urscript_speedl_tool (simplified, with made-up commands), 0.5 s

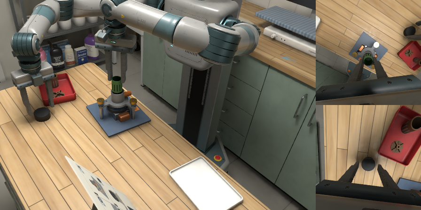R -396 730 888, 0 100 0, 77 0 64, 72. L -114 604 919, 0 100 0, -98 -1 21, 37. Camera 777, 3 62 79, 100 -5 0

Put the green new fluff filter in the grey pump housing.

right: speedl(in_tool([0.000, 0.000, 0.000, 0.00, 0.00, 0.00]), a=5)
right: rq_move(111)
left: speedl(in_tool([0.002, -0.001, 0.064, 0.00, 0.00, 0.00]), a=5)
left: rq_move(201)
